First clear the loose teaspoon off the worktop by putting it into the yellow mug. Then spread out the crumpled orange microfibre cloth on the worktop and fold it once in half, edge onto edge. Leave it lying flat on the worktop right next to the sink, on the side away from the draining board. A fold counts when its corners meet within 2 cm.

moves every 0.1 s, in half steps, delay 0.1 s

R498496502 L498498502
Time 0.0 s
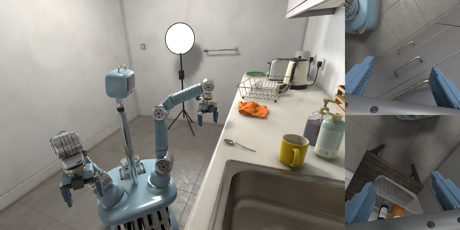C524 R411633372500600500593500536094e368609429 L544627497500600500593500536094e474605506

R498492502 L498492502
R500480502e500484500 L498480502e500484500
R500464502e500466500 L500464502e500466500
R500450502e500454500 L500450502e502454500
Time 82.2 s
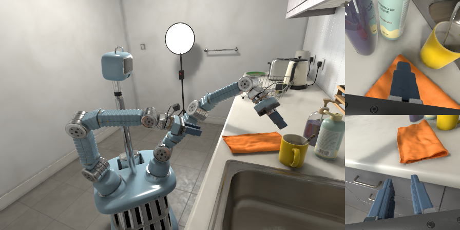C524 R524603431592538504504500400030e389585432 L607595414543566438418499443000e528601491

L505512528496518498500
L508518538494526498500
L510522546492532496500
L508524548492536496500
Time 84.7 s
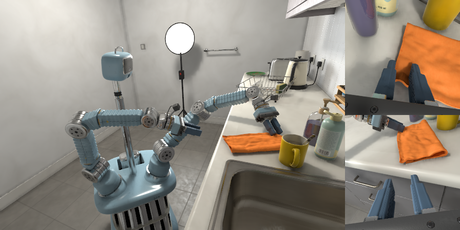C524 R524603431592538504504500400030e389585432 L610612430516557419402500480021e535610510

L500500502500500500495
hold
L498498502500500500497
hold
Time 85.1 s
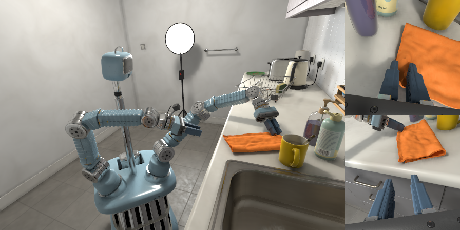C524 R524603431592538504504500400030e389585432 L611612430516557419402499480014e535610510

L500500500502500498496
hold
L498498502502500500497
hold
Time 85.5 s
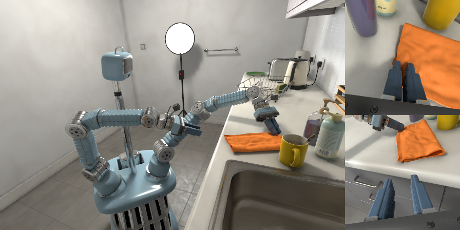C524 R524603431592538504504500400030e389585432 L611612430516557419402500480005e535610510

L498500502500500500497
hold
hold
hold
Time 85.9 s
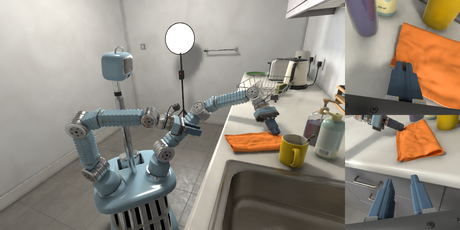C524 R524603431592538504504500400030e389585432 L611612430516557419402500480003e535610510

L498492496
L496480490500498500505
L493464478
L491448470498498498500
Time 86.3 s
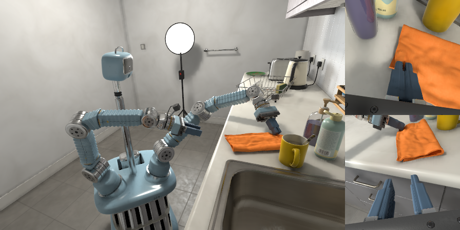C524 R524603431592538504504500400030e389585432 L610609428516557419402499480003e536610507

L488444457496496498500
L484446449494496498500
L478450439492496498500
L479458435492496498500
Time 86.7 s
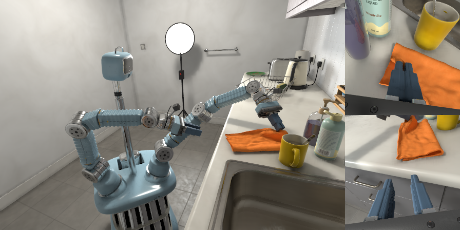C524 R524603431592538504504500400030e389585432 L608600420518555418402500478003e536609500

L482470443494496498500
L488484459
L497506486502500500500
L506526510508504502500
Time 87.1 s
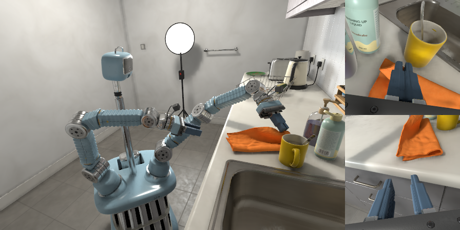C524 R524603431592538504504500400030e389585432 L605596410520552417403500476003e535607494

L511536528510504502500
L513536535508504502500
L510530540
L510526540502502500500
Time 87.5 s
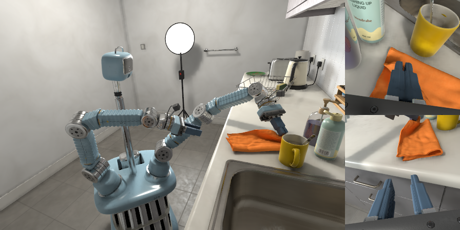C524 R524603431592538504504500400030e389585432 L608603415517557420402500479003e537609495

L508522540
L509520534500502500500e507512528
L507514528500502500500e507512522
L503508518
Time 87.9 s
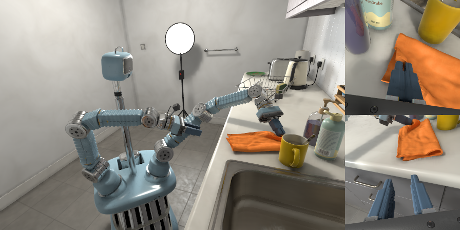C524 R524603431592538504504500400030e389585432 L611609423516557419402500480003e537611503

hold
L498498504
hold
hold
